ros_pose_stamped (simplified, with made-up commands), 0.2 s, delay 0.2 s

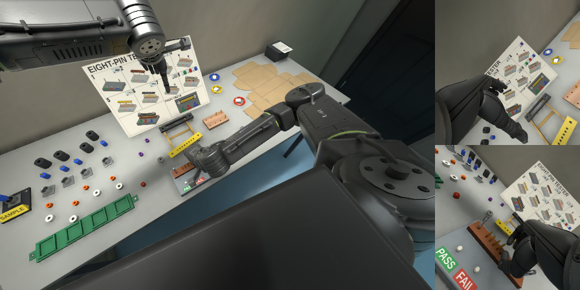R 384 -44 878, 8 2 -100, 94 34 8, 6, tips 14 26 90, 15 52 91, 5 37 62, -8 34 55, -18 33 50. L 567 -46 1120, 0 0 -100, -100 0 0, 81, tips 13 10 103, 18 -89 104, 3 -90 105, -11 -90 102, -24 -88 86. Base. Camera 116 -28 1434, 47 -21 -86, -40 -92 0
right_pose: {position: {x: 0.3842, y: -0.0445, z: 0.8781}, orientation: {x: 0.575, y: 0.817, z: 0.032, w: 0.024}}
right_gripper: {position: 0.0059}
right_thumb: {thumb_x: 0.0144, thumb_y: 0.0260, thumb_z: 0.0901}
right_index: {index_x: 0.0150, index_y: 0.0522, index_z: 0.0911}
right_middle: {middle_x: 0.0054, middle_y: 0.0368, middle_z: 0.0621}
right_ring: {ring_x: -0.0082, ring_y: 0.0343, ring_z: 0.0552}
right_little: {little_x: -0.0176, little_y: 0.0331, little_z: 0.0501}
left_pose: {position: {x: 0.5666, y: -0.0463, z: 1.1205}, orientation: {x: 0.708, y: -0.707, z: -0.001, w: 0.000}}
left_gripper: {position: 0.0806}
left_thumb: {thumb_x: 0.0127, thumb_y: 0.0103, thumb_z: 0.1033}
left_index: {index_x: 0.0177, index_y: -0.0891, index_z: 0.1042}
left_middle: {middle_x: 0.0033, middle_y: -0.0896, middle_z: 0.1052}
left_ring: {ring_x: -0.0105, ring_y: -0.0901, ring_z: 0.1021}
left_little: {little_x: -0.0237, little_y: -0.0879, little_z: 0.0857}
base: {forward: 0.0000, left: 0.0000, turn_left: 0.000}

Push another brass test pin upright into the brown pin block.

right_pose: {position: {x: 0.3850, y: -0.0428, z: 0.8657}, orientation: {x: 0.575, y: 0.817, z: 0.032, w: 0.025}}
right_gripper: {position: 0.0054}
right_thumb: {thumb_x: 0.0145, thumb_y: 0.0255, thumb_z: 0.0902}
right_index: {index_x: 0.0150, index_y: 0.0516, index_z: 0.0909}
right_middle: {middle_x: 0.0054, middle_y: 0.0369, middle_z: 0.0614}
right_ring: {ring_x: -0.0083, ring_y: 0.0345, ring_z: 0.0553}
right_little: {little_x: -0.0174, little_y: 0.0331, little_z: 0.0503}
left_pose: {position: {x: 0.5666, y: -0.0465, z: 1.1205}, orientation: {x: 0.708, y: -0.707, z: -0.001, w: 0.000}}
